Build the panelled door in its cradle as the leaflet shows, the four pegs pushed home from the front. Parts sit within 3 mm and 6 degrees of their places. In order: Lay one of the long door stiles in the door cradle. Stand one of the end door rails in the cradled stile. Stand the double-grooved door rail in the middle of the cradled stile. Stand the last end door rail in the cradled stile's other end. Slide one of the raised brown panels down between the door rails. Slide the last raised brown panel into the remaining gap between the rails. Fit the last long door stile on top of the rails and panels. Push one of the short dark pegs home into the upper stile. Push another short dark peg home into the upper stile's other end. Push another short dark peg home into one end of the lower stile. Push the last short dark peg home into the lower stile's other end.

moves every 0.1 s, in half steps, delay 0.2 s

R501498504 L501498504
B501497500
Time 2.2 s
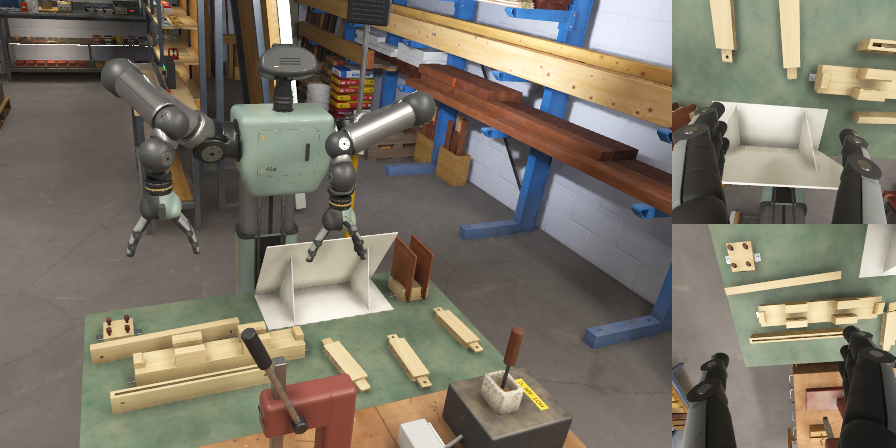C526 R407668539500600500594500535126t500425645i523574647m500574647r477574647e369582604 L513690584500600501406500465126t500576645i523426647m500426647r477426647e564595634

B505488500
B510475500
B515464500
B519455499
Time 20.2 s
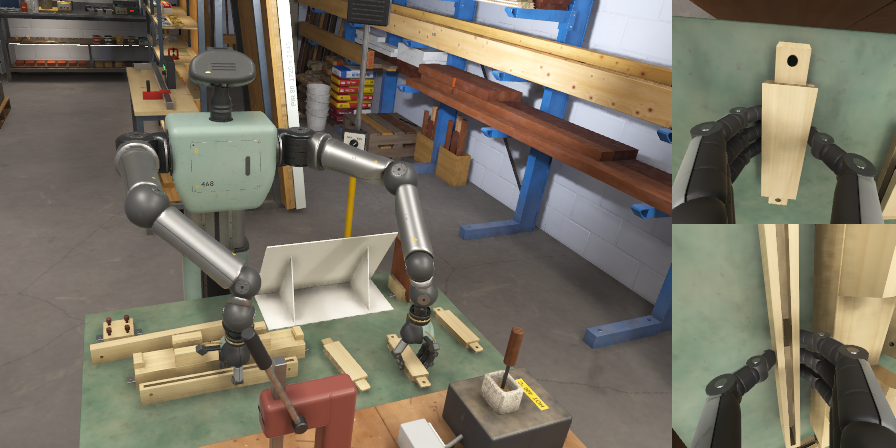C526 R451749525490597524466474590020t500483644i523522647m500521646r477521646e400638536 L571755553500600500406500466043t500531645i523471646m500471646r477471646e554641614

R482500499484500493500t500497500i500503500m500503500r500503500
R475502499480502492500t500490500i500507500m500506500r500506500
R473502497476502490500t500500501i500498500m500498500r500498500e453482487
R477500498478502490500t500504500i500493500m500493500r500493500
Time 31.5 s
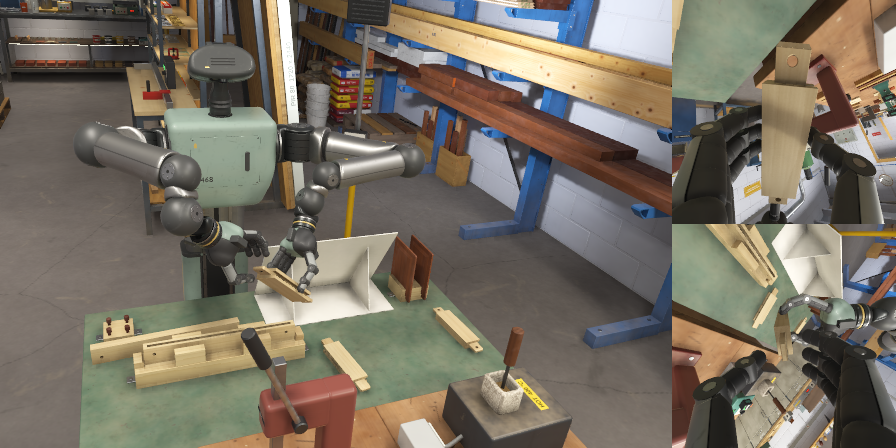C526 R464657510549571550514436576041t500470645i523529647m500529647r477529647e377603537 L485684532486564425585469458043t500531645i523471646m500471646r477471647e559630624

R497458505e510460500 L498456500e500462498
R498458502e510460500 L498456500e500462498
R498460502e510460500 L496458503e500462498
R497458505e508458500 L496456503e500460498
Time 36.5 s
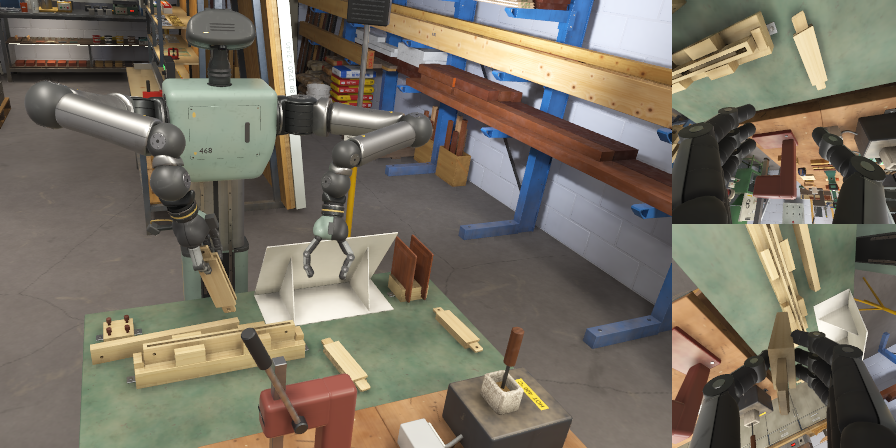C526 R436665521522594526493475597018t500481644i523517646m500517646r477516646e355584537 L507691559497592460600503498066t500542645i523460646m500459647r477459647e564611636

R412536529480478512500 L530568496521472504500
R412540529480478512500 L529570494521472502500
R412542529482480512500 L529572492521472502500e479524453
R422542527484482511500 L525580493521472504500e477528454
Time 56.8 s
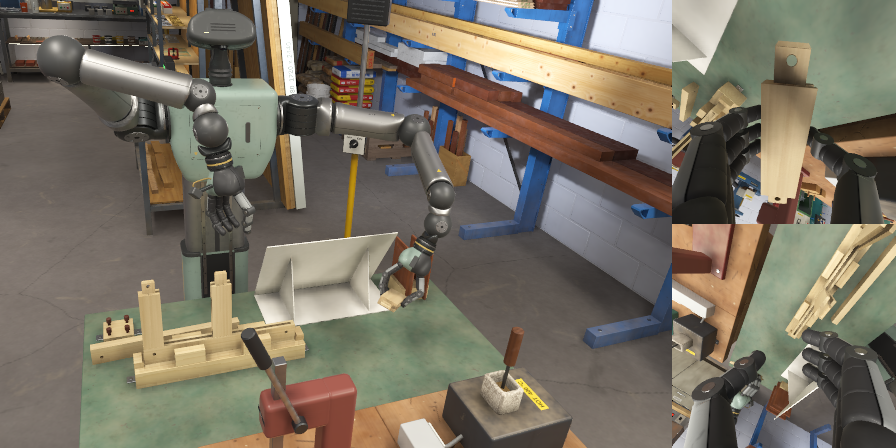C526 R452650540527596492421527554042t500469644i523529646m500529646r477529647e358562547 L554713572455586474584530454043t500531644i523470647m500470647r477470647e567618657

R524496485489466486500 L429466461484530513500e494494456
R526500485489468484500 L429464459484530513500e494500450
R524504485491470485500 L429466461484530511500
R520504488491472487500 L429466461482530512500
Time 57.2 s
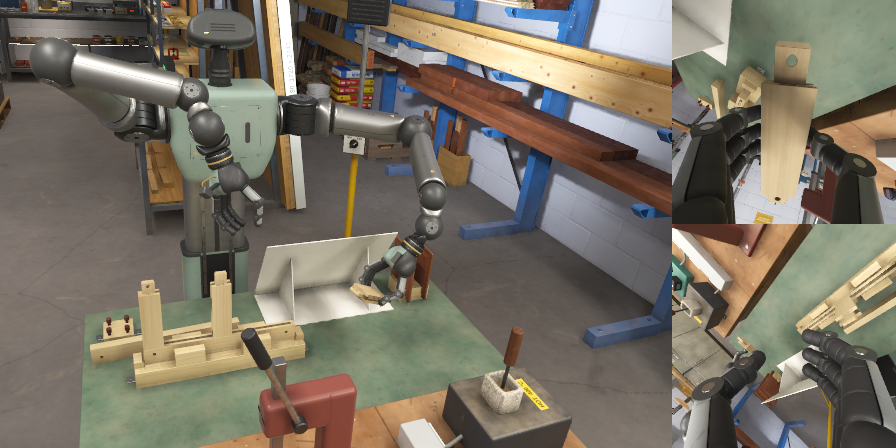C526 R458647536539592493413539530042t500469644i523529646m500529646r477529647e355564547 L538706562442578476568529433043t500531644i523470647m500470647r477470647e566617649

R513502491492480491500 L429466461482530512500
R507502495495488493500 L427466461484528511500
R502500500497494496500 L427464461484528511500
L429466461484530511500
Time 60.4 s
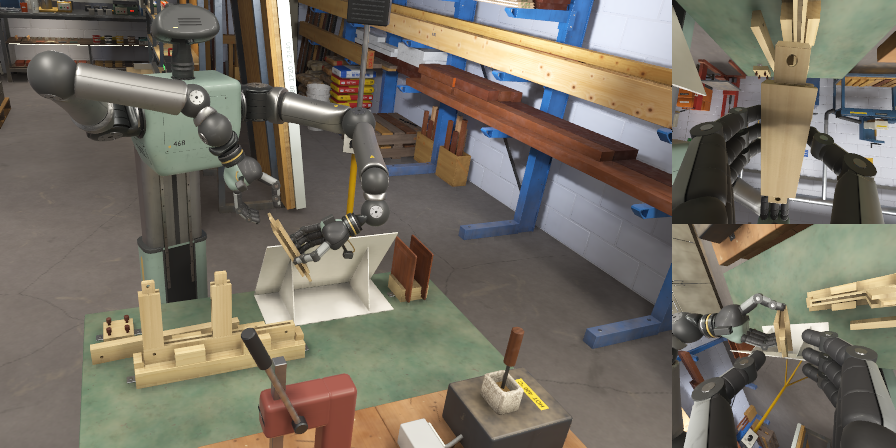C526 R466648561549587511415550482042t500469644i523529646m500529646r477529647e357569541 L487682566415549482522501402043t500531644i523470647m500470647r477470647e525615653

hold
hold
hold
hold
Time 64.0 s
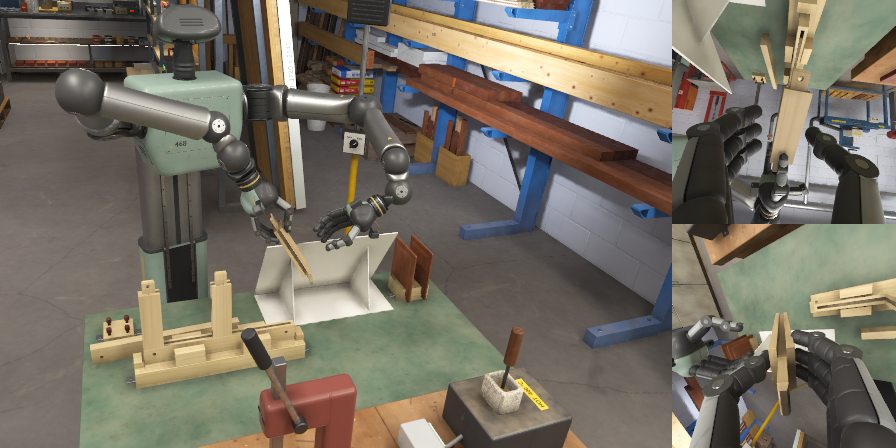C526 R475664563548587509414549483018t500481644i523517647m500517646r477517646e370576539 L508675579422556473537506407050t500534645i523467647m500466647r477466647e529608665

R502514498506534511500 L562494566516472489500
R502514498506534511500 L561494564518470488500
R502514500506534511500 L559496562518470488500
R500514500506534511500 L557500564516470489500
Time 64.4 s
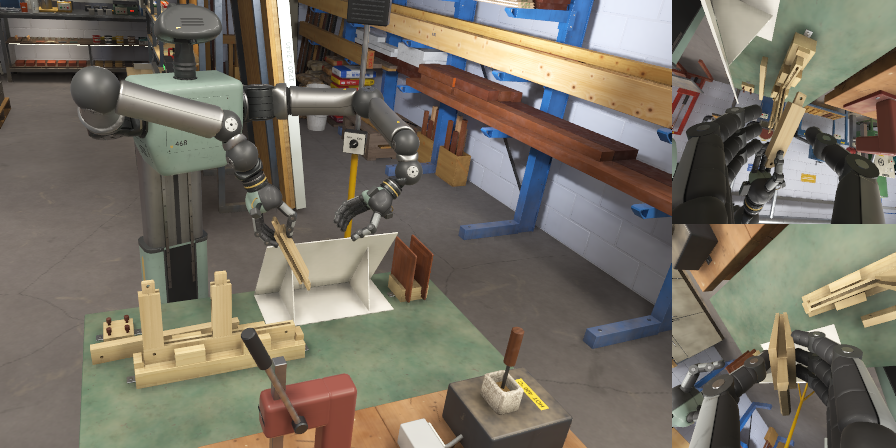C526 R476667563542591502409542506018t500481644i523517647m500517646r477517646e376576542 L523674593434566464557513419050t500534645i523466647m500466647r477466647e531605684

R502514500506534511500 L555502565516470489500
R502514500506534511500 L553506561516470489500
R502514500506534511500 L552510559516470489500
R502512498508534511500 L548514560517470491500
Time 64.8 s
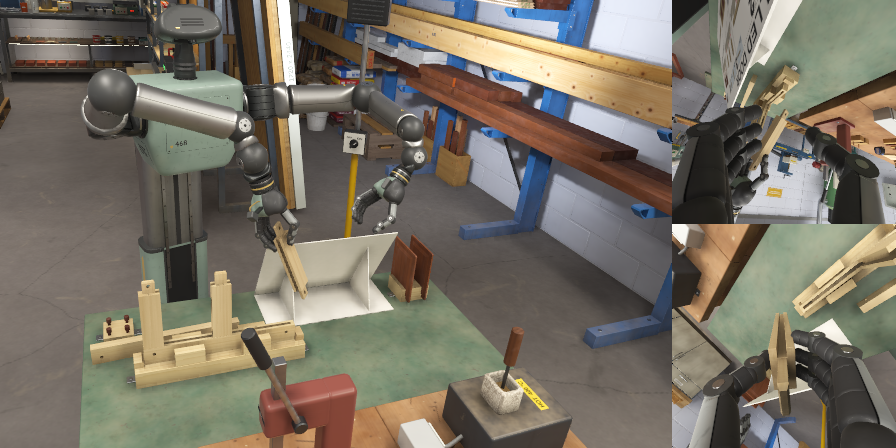C526 R477671563534594497411533532018t500481644i523517647m500517646r477517646e384577544 L536674607449576459575517437050t500534645i523466647m500466647r477466647e531605698

R502514498509534513500 L548516558515468491500
R502514500507532513500 L545518554515468491500
R502514500506534511500 L546522556515468491500
R502514500506534511500 L545522554515468491500
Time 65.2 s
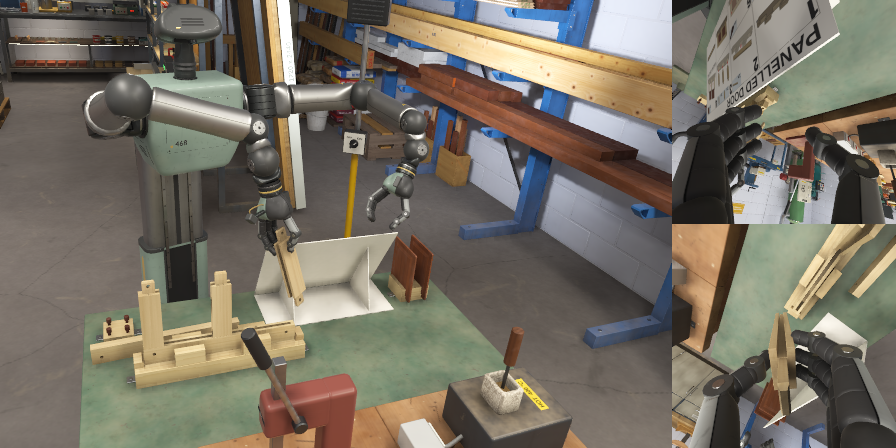C526 R478675562523597495420522556018t500481644i523517647m500517646r477517646e391579547 L548678620464583458589517459050t500534645i523466647m500466647r477466647e529606709

R502514500506534511500e537512521 L545524554513468491500
R504512497506534511500 L547524552513468491500e494504522
R501512496506532511500 L547526552513468491500e493500518
R502514498506532511500 L546526548510466490500
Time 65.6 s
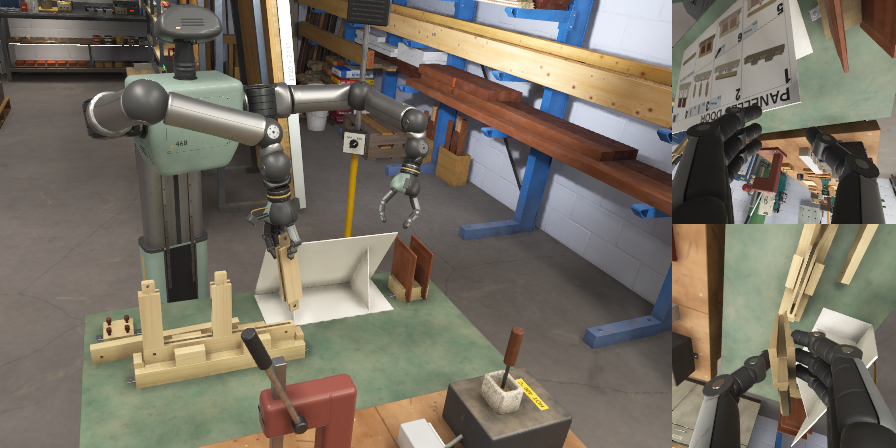C526 R479678562513599495436513575018t500481644i523517647m500517646r477517646e399582550 L559684632480589460598515483050t500534645i523466647m500466647r477466647e527608716

R502516500506532511500i500487495m500487495r500487496 L542530547508466490500
R502516500506532511500 L535538542508466490500
R500522500506526509500 L524548538508466490500
R500526498503516506500 L512554530509470492500
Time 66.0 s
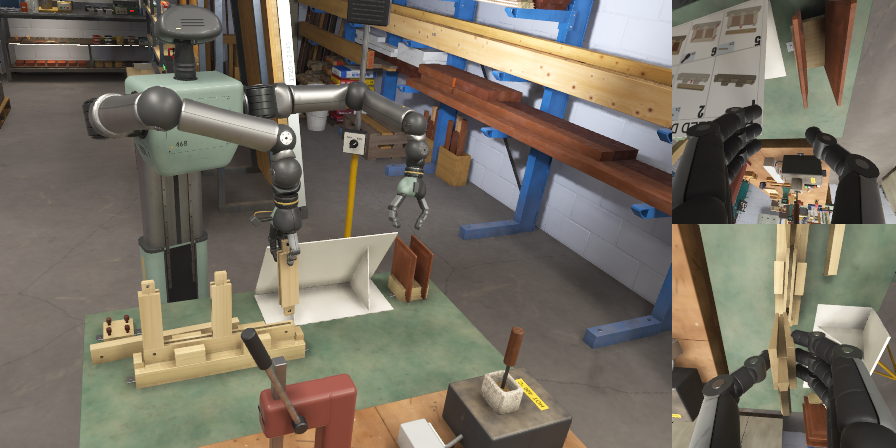C526 R481682562504600498455503589018t500481644i523517647m500517646r477517647e405586554 L570691642495593464599508509050t500534645i523466647m500466647r477466647e524610722

R498530498500508502500 L500554520507474493500
R496518499 L494542511505480493500
L489530508503486495500
L493514503502492498500
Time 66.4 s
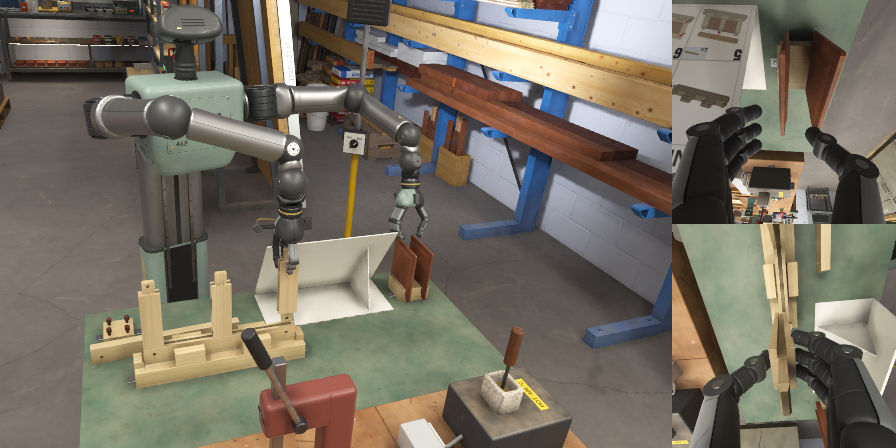C526 R481688561500600500465500594018t500481644i523517646m500517646r477517647e410592556 L573703648508595470595502531050t500534645i523466647m500466647r477466647e523613725

L494504501
R496498503
hold
R496498501
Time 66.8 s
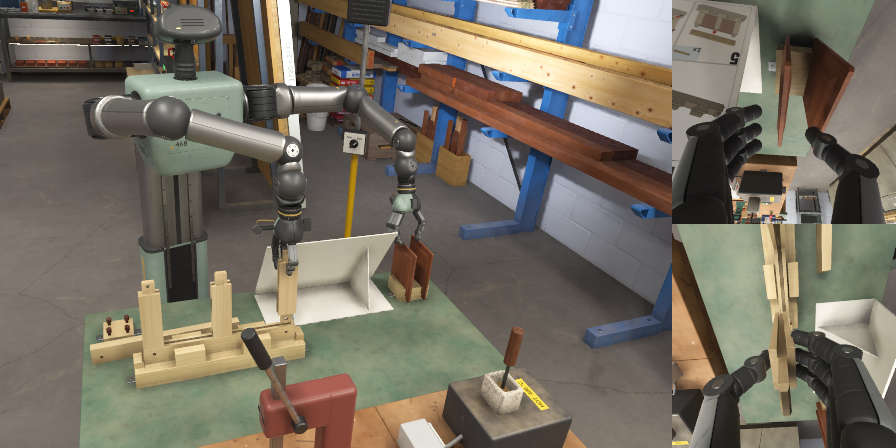C526 R481688561500600500465500594018t500481644i523517646m500517646r477517647e410592556 L572707649511595471593500536050t500534645i523466647m500466647r477466647e523613726

hold
L496496501
R494496501
L496496501
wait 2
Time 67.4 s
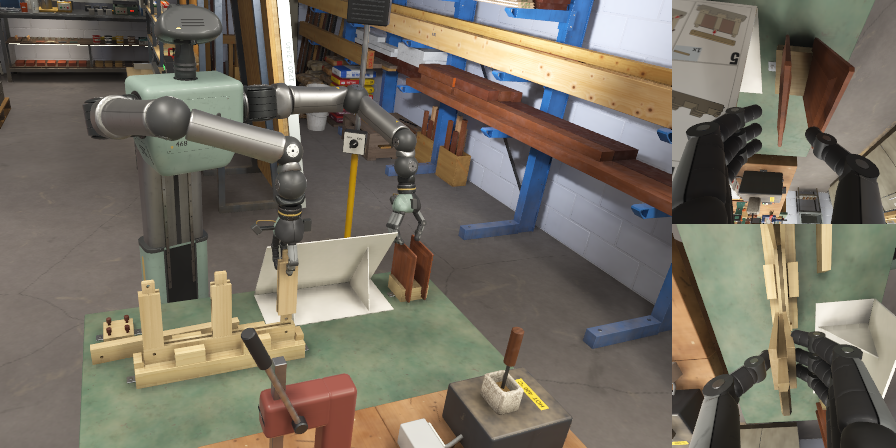C526 R481688561500600500465500594018t500481644i523517646m500517646r477517647e409592555 L572706649511595471593500535050t500534645i523466647m500466647r477466647e523613726

R494504503504500499500 Lt500499501i500502500m500502500r500502500
R495512505506500501500 Lt500495501i500506500m500506500r500506500
R494516503 Lt500492501i500509500m500509500r500509500
R496516503 L496500501t500496500i500503500m500503500r500503500
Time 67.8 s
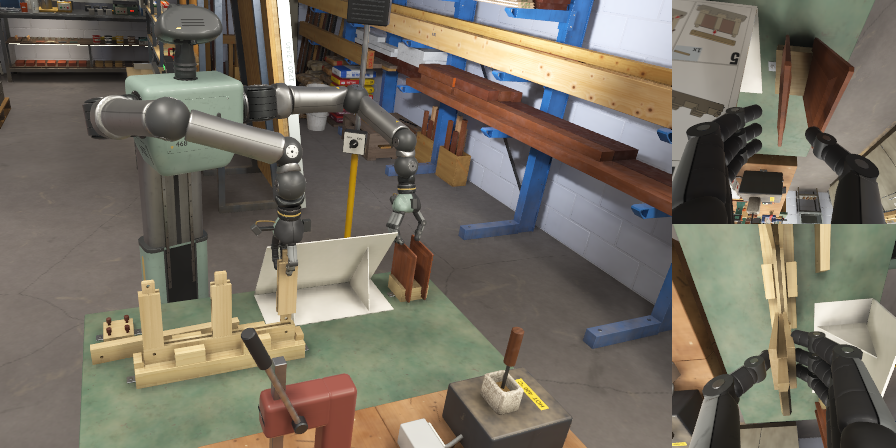C526 R480689562500600502465498594018t500481644i523517646m500517646r477517647e409593555 L572706649511595471593500535049t500534645i523467647m500467647r477467647e523613726

R496520503 L494510501t500492498i500504499m500504499r500504499
R496522501 L494522501502502500500t500498500i500502500m500502500r500502500
R496524501 L494534499t500495500i500505500m500505500r500505500
R496524501 L496540499500500500500t500492498i500504499m500504499r500504499
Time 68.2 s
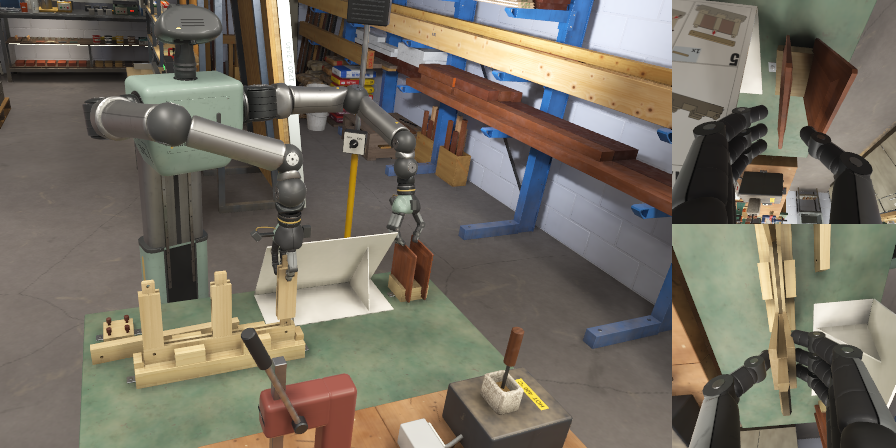C526 R481694562499600503465497594018t500481644i523517646m500517646r477517647e410595555 L572708649511595471594500535035t500527645i523474646m500473647r477473647e523614726

R496522501 L496540501t500499500i500501500m500501500r500501500
R496514499 L496534501t500498500i500503500m500503500r500503500
R496506501 L496524501t500497501i500504501m500504501r500504501
L496516501m500505500r500505500
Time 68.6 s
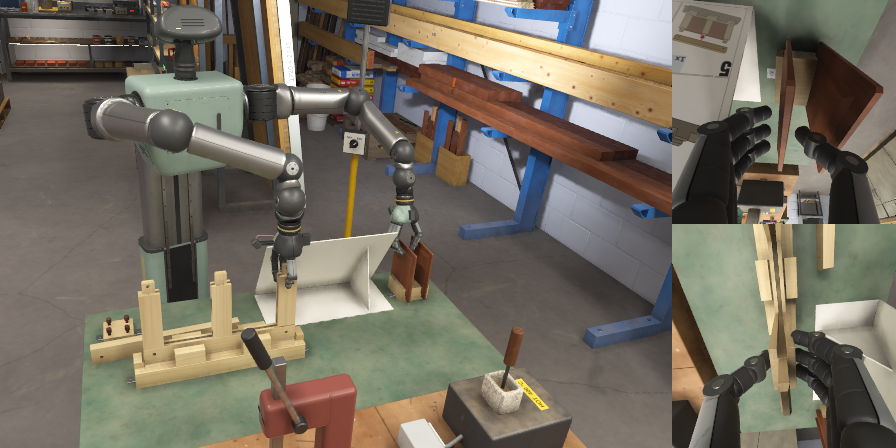C526 R481699562499600503465497594018t500481644i523517646m500517646r477517647e411599555 L572716648510595472594500535027t500522644i523477646m500477646r477477646e524615723

L498508500t500496500i500505500m500505500r500505500
Lt500495500i500506500m500506500r500506500
Lt500495500i500506500m500505500r500505500
Lt500495500i500506500m500505500r500506500
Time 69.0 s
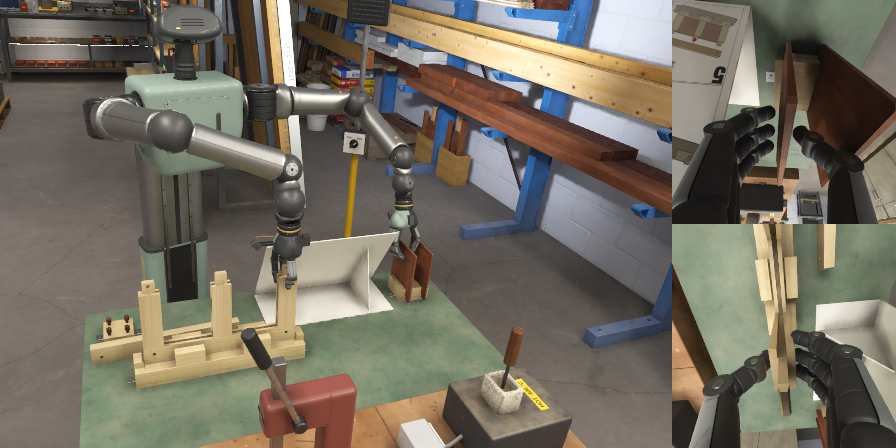C526 R481699562500600502465498594018t500481644i523516646m500517646r477517647e411600555 L572721649510595472594500535019t500519645i523482647m500482647r477482647e525616722

Lt500495500i500506500m500506500r500506500
L496496501t500500499i500501500m500506500r500503500
Lt500493497i500504498m500503498r500504498
Lt500483492i500508496m500507496r500508496
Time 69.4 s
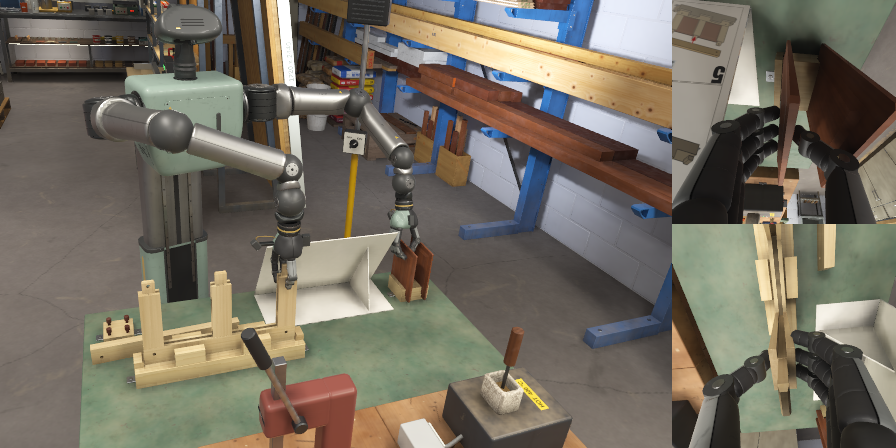C526 R481699562500600503465497594018t500481644i523516646m500517646r477517647e411600555 L572721648510595472594500535011t500516645i523487647m500487647r477487647e525616722

Lt500475488i500512495m500511495r500511495
Lt500476488i500512495m500511495r500512495
Rt500517493i500490496m500490496r500490496 Lm500512495
R496500501t500506498i500497499m500497499r500496499 Li500513495
R496498501t500499500i500501500m500501500r500501500
hold
R494496501i500501500m500501500r500501500
R494480501t500499500i500501500m500501500r500501500
R496462501t500497500i500503500m500503500r500503500
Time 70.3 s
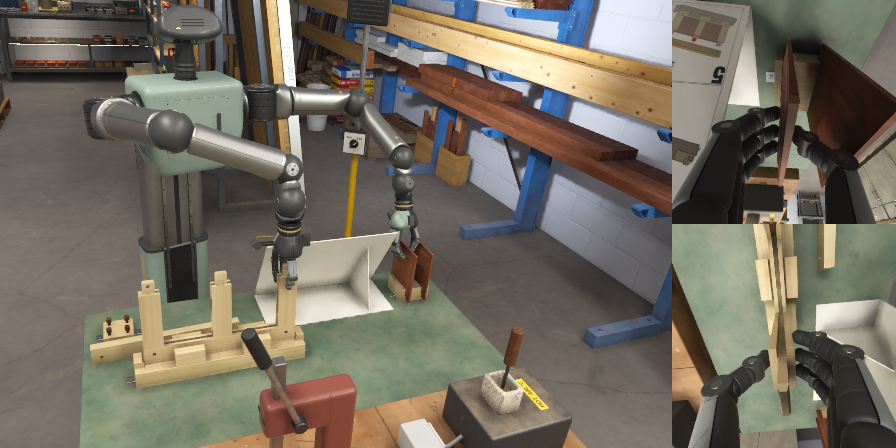C526 R481699562499600503465497594022t500479644i523518647m500518647r477518647e411599555 L572721648510595472594500535008t500514645i523488647m500488646r477488647e525616722

R496438501t500493500i500508500m500507500r500508500
R492424502t500490500i500510500m500510500r500510499
R480422502502500500500t500493501e482444501
R460432504502498500500i500504500r500504500e469436496
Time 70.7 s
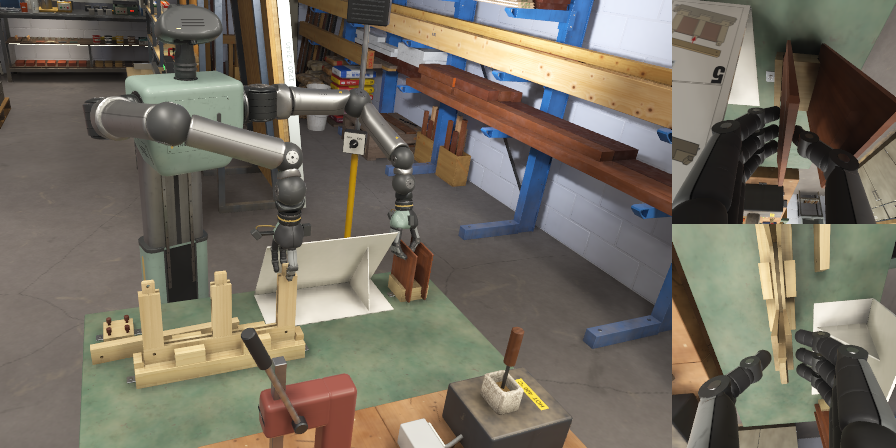C526 R481690562500600502465498594031t500475644i523523647m500523647r477523647e410595555 L572721648510595472594500535008t500514645i523488647m500488646r477488647e525616722

R430454505504496499500t500499500e444452472
R404478508506494499500e424476454
R391490507506492499500
R391494507504492499500
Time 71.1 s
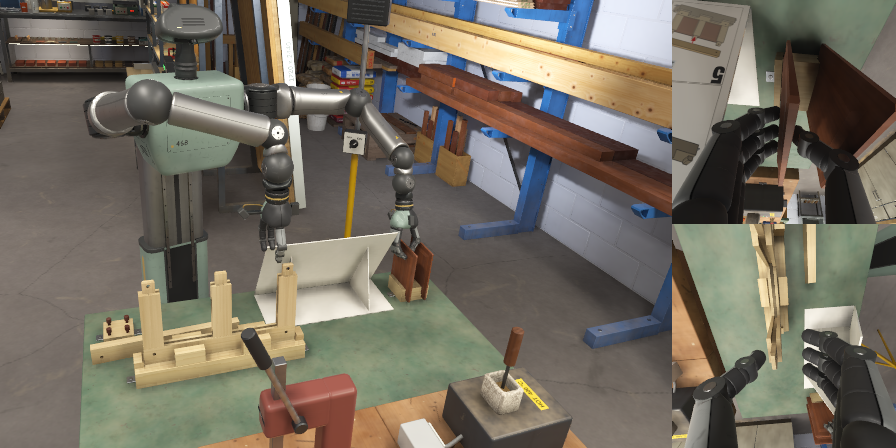C526 R470678563500600504463496593042t500469645i523529647m500529647r477529647e400583551 L572721649510595472594500535008t500514645i523488647m500488646r477488647e525615722

R393502506504494497500
R397512504504494497500
R398526499504492497500
R402538497504492497500e417520473
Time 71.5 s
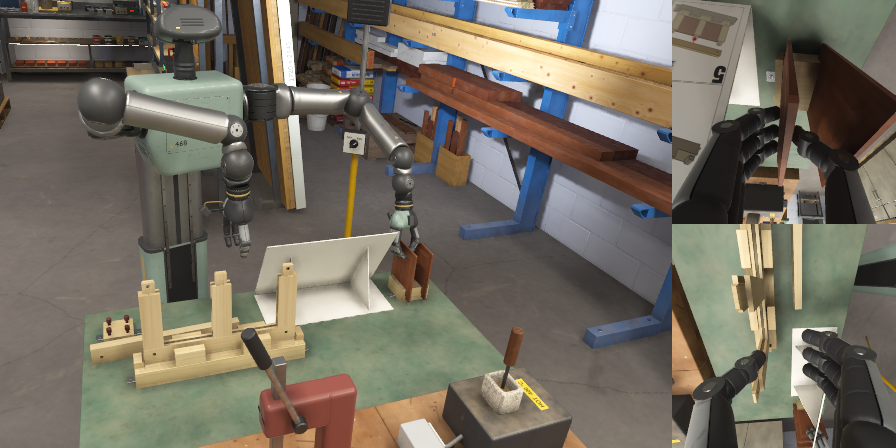C526 R447677564502600507458494591042t500470645i523529647m500529647r477529647e379581540 L572721648510595472594500535008t500514645i523488647m500488646r477488647e525615722

R407550494503494495500e417538473
R413558490503496495500e420550475
R414564488501496496500
R418566487501494494500
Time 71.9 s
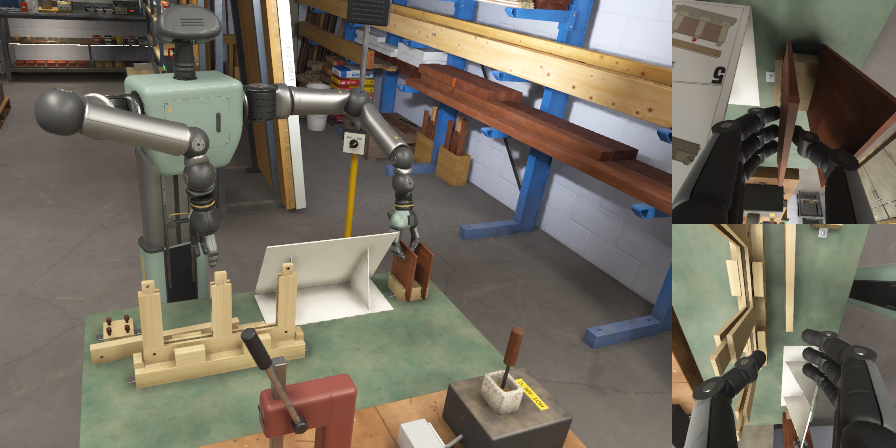C526 R427687563505599510454494588042t500470645i523529647m500529647r477529647e360587534 L572721649510595472594500535008t500514645i523488647m500488646r477488647e525616722

R417568490501494494500
R415564490501496494500
R415560490501496494500
R410556489501496494500
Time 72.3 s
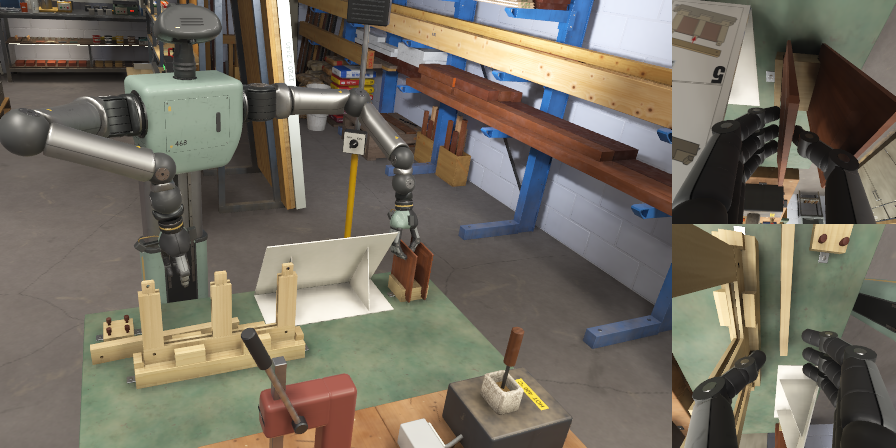C526 R409702561509599511450495586042t500470645i523529647m500529647r477529647e341598531 L572721648510595472594500535008t500514645i523488647m500488646r477488647e525615721

R407550492503496493500e386556534
R403544492503496493500e379554548
R401536493503496493500 Le505496493
R399532493503496493500e388528575
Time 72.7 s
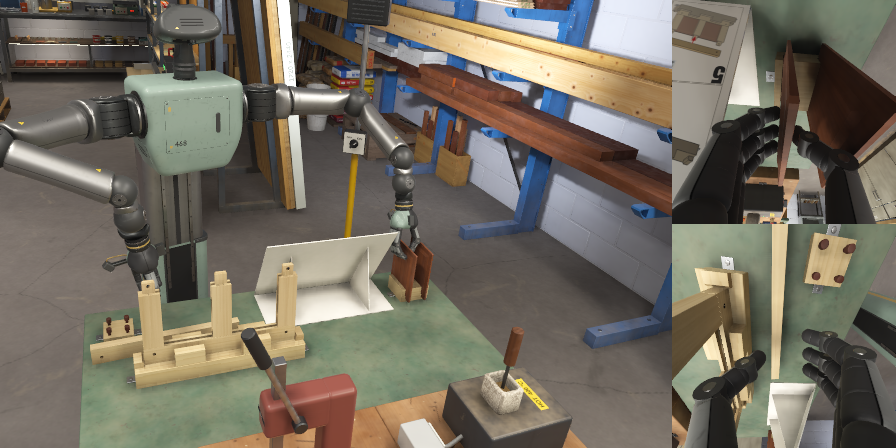C526 R390714559513598513447496585042t500470645i523529647m500529647r477529647e317609536 L572721648510595472594500535008t500514644i523488647m500488646r477488647e525616721

R399528493503496493500
R397528493505496493500
R407526494503496493500
R421526493499496496500
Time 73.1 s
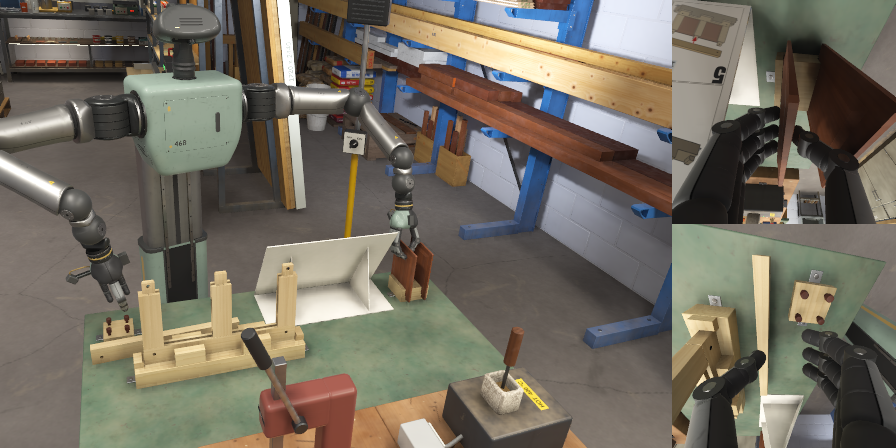C526 R370720557517597515445496583042t500470645i523529647m500529647r477529647e292616552 L572721648510595472594500535008t500514645i523488647m500488646r477488647e525615721

R442524493497498496500
R464518493495500497500
R483510495
hold
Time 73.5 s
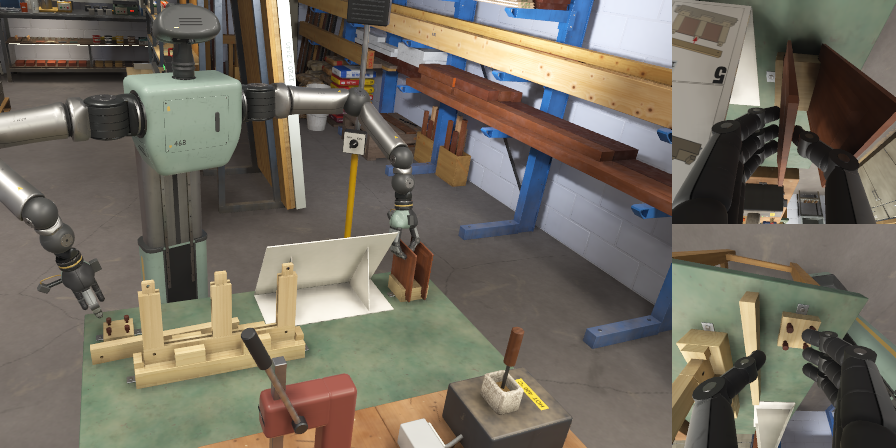C526 R352726555521596516443499582042t500470645i523529647m500529647r477529647e279617566 L572721648510595472594500535008t500514644i523488647m500488646r477488647e525615721

hold
hold
R498498500
hold
R500500502
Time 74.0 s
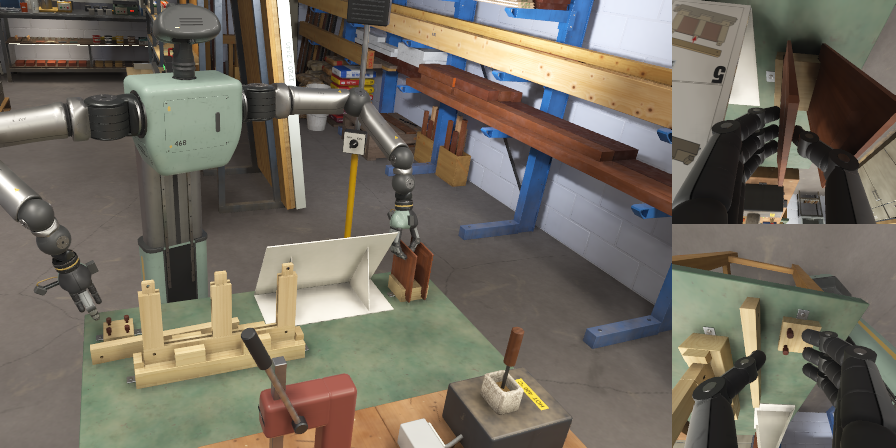C526 R351727555521597515443500582042t500470645i523529647m500529647r477529647e278617568 L572721648510595472594500535008t500514645i523488647m500488646r477488647e525615721

R500500502
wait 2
Rt500497501i500504501m500502500r500504501
Rt500487504i500517502m500513503r500517502
Rt500474504i500542500m500529503r500542500
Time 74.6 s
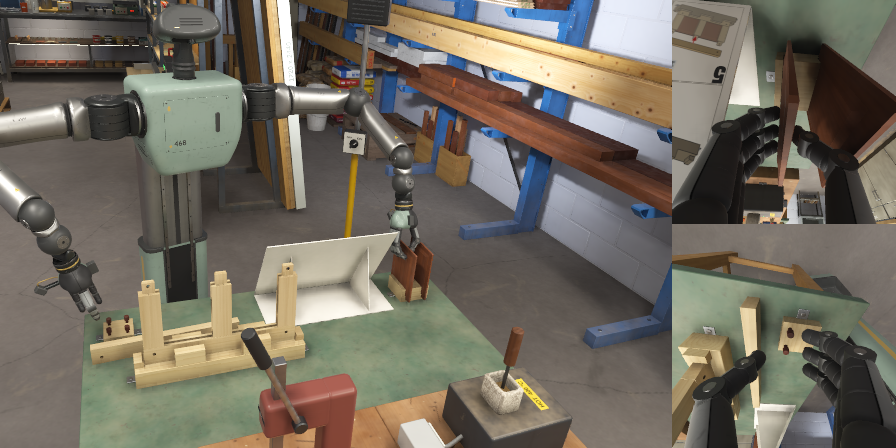C526 R352727555521597515443500582042t500470645i523529647m500529647r477529647e278617568 L572721648510595472594500535008t500514645i523488647m500488646r477488647e525615721

Rt500463501i500561487m500538500r500561487
Rt500468498i500554481m500532497r500554480
Rm500518496
Rt500487496i500514490r500514489
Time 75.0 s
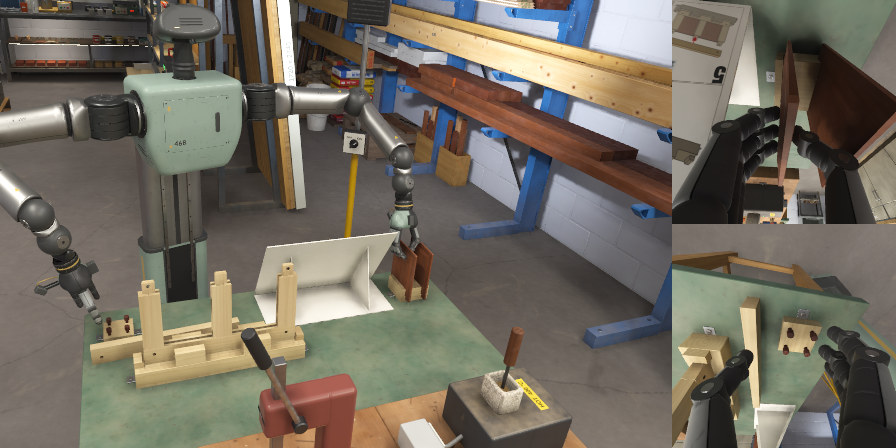C526 R352727555521597515443500582090t500448649i523569648m500556650r477569648e278617568 L572721648510595472594500535008t500514645i523488647m500488646r477488647e525615721

Rt500492497i500505495r500506495
Rt500496498
Ri500502498 L498486500
Ri500502498 L498468502
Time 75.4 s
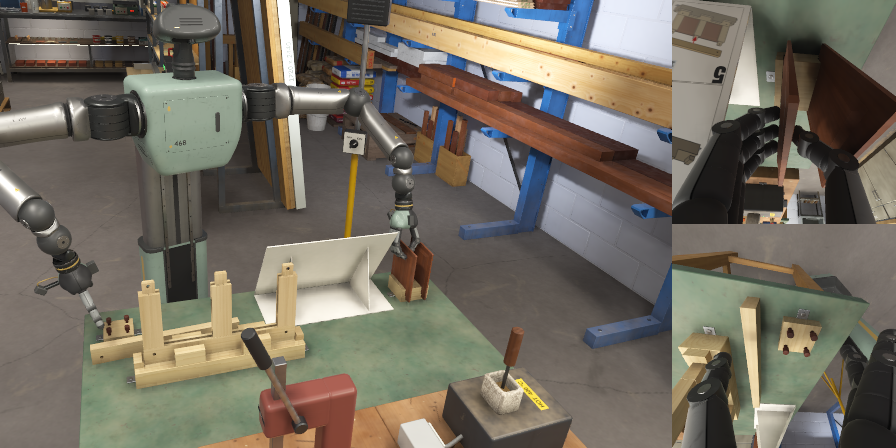C526 R352727555521597515443500582126t500426646i523601631m500573647r477601630e278617568 L572721648510595472594500535008t500514645i523488647m500488646r477488647e525615721

L498446502
L498424502
L500412492500502498500
Ri500503498 L505412473500506498500
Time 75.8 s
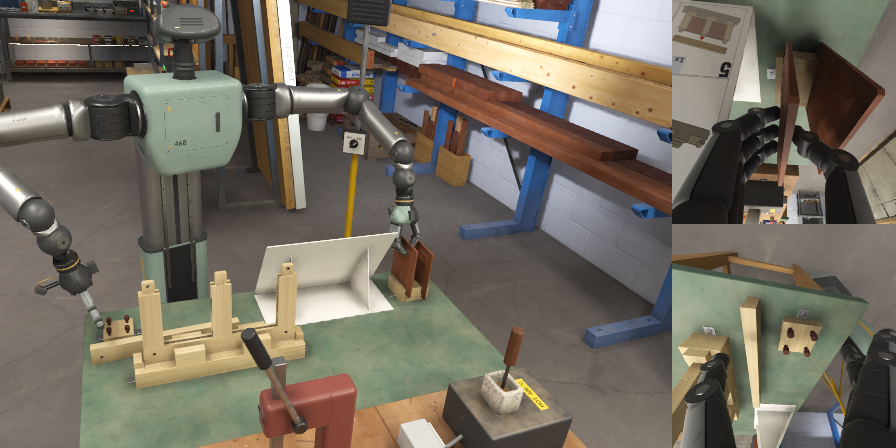C526 R352727555521597515443500582126t500425645i523599632m500574646r477603629e278617568 L572715648510595472594500535008t500514644i523488647m500488646r477488647e524614723

L513414453499510496500
Ri500504496 L518422435497512496500
L516424426497514496500e521470441
Ri500502498 L507424421497516494500e519464439
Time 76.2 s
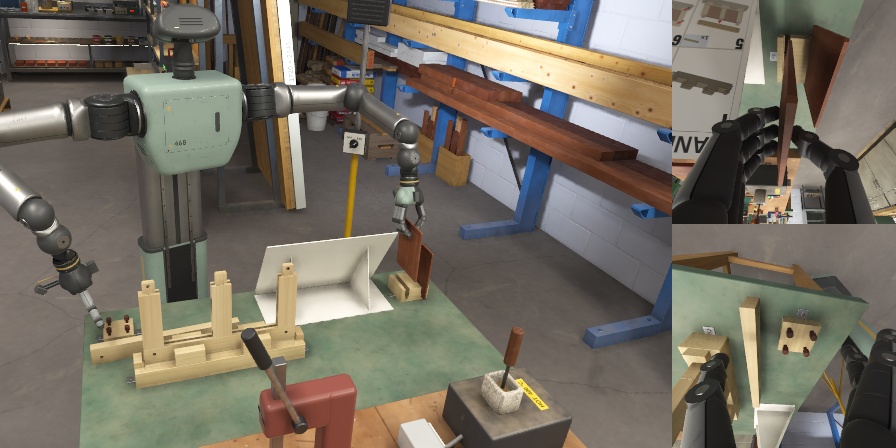C526 R352727555521597515443500582126t500425645i523600632m500574646r477603629e278617568 L574696643511595471595499531008t500514644i523488647m500488646r477488647e524611722

L489426421497518494500
L469432423497522494500
L451440424497524494500
L436452431497524494500
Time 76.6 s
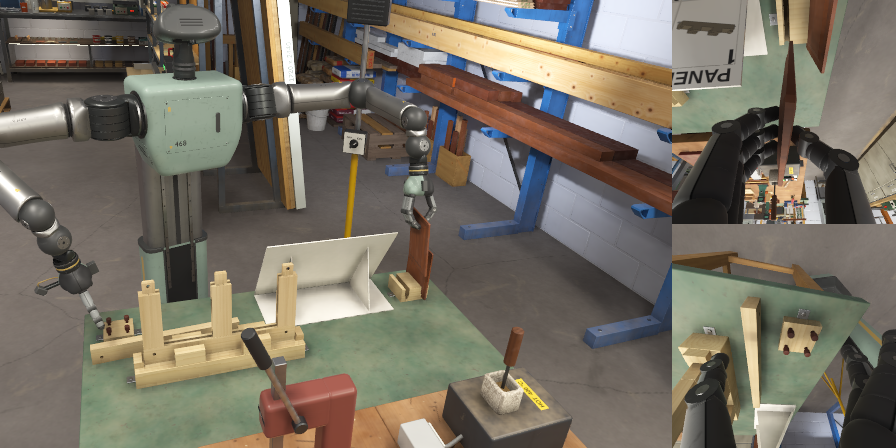C526 R352727555521597515443500582126t500425645i523602629m500574646r477603629e278617568 L576683628510594468598496521008t500514644i523488647m500488646r477488647e528605711

L426458433497524496500
L422460436497524496500
L420460434497524496500e502474459
L420462436497524496500e501472455
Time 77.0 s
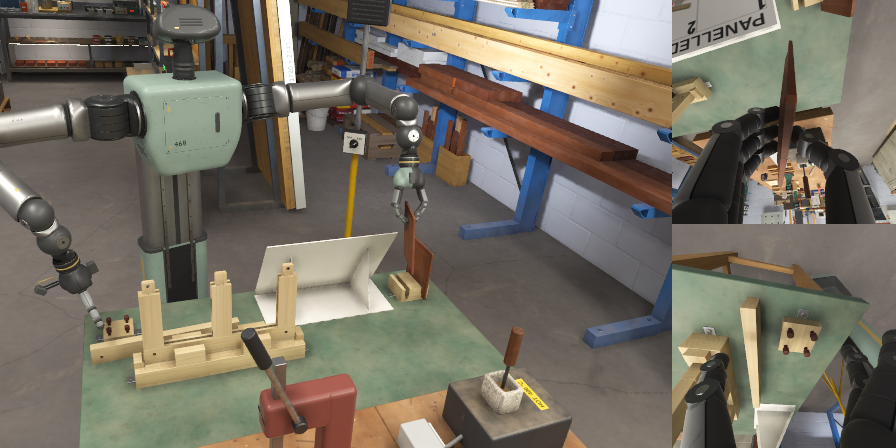C526 R352727555521597515443500582126t500425645i523603629m500574646r477603629e278617568 L563670609507593464600493502008t500514644i523488647m500488646r477488647e529601703

L420462436497524496500e501474451
L420462436497524496500
L421464438497524496500
L419464438500524498500
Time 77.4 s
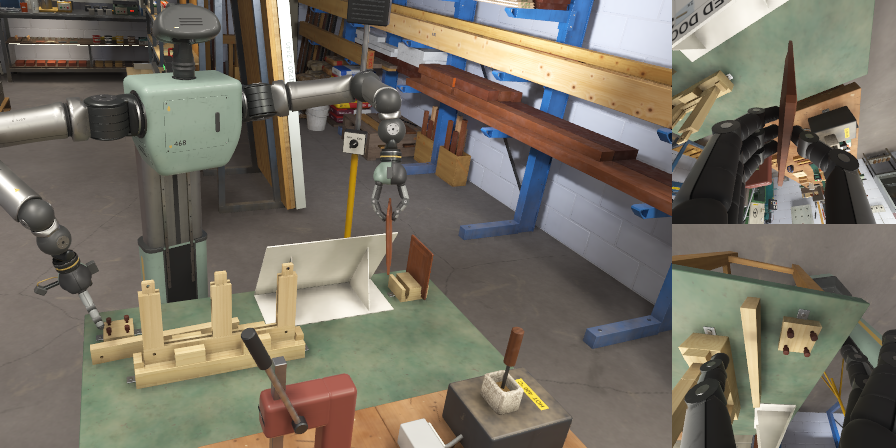C526 R352727555521597515443500582126t500425645i523603629m500574646r477603629e278617568 L546662594503592462598490483008t500514644i523488647m500488646r477488647e530595694

L416466443500526498500
L414468445500526498500e488472439
L409472448500526500500e486474438
L407474451502526500500e481472434
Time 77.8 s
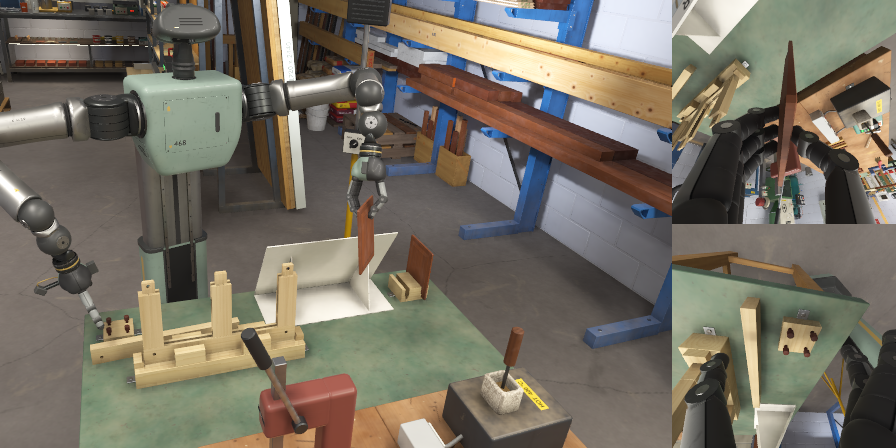C526 R352727555521597515443500582126t500425645i523603629m500574646r477603629e278617568 L530656582499592461594488468008t500514644i523488647m500488646r477488647e529590682

L406478455502528500500
L404478457502528502500
L405480459504528501500
L404480457504528501500
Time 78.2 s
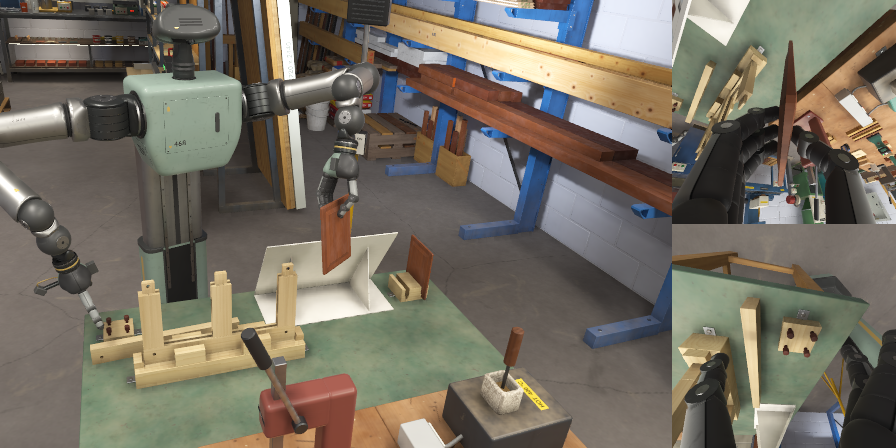C526 R351727555521597515443500582126t500425645i523603629m500574646r477603629e278617568 L507650569491593464584488447008t500514644i523488647m500488646r477488647e525584668

L404480457502526502500
L403480460502528502500e455478427
L405480461504526501500e448474429
L405480461504526501500e443478427
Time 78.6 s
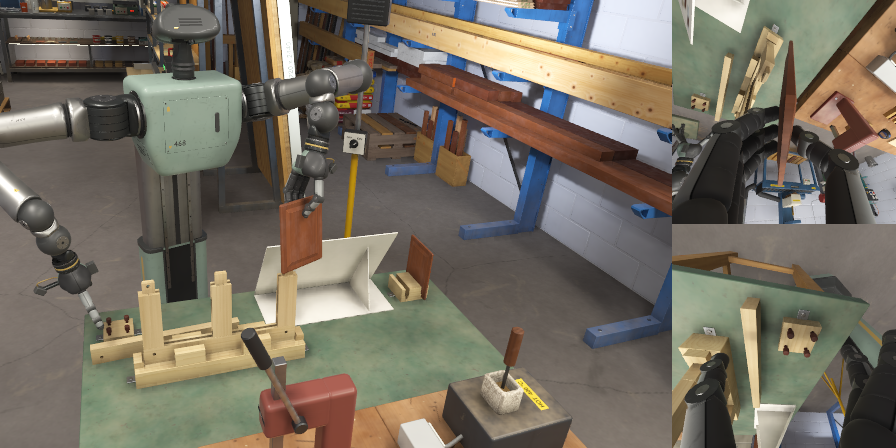C526 R351727554521597515443500582126t500425645i523603629m500574646r477603629e278617568 L486646559483594469571490430008t500514644i523488647m500488646r477488647e518580652

L401484464502524502500e440484430
L398486467502522502500
L397490473504520501500
L396490477504518501500
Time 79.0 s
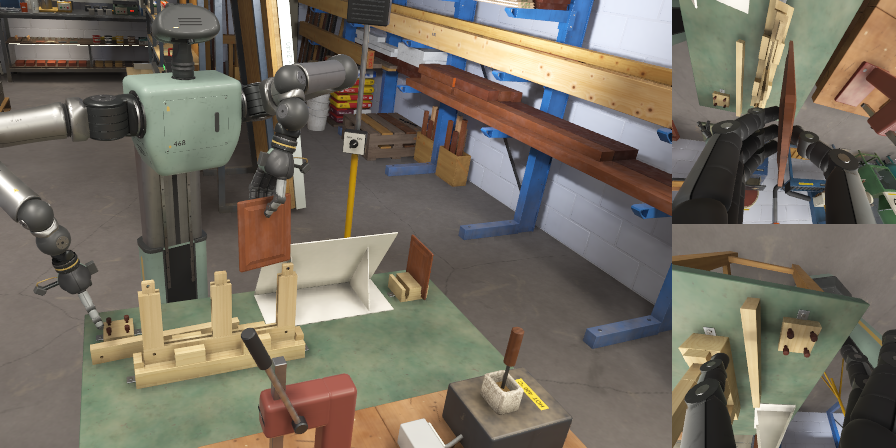C526 R351727554521597515443500582126t500425645i523603629m500574646r477603629e278617568 L464643549477594477556493417008t500514644i523488647m500488646r477488647e506575637

L394494480504516501500
L396496479502514502500
L399498481502512502500
L409502485504512501500
